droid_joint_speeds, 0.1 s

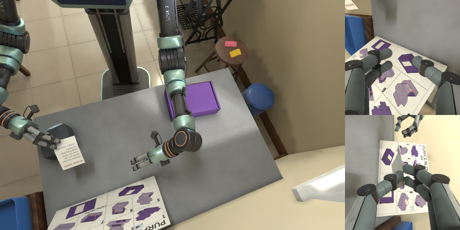R joints 7 21 95 90 -61 -57, 575 -160 213, 51 83 -21, 29 7 96, 0, tips 0 -6 145, 12 8 146, -12 8 146. L joints 42 6 58 48 -89 -74, 669 131 164, 19 -68 -71, -19 68 -70, 33, tips 0 25 145, 12 -25 147, -12 -24 147. Torso joints 751. Base. Camera 726 169 895, -32 13 -94, 10 99 11

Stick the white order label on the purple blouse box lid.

[0.40, -0.75, -0.30, -0.97, 0.07, 0.25, 1.00, 0.000, 0.000, 0.000, 0.000, 0.000, 0.000, 0.000, 0.000, 0.000, -0.01, 0.00, 0.02, 0.00, -0.01, 0.01, 0.74, 0.000, 0.000, 0.000, 0.000, 0.000, 0.000, 0.000, 0.000, 0.000, 0.000, 0.000, 0.000, 0.00]
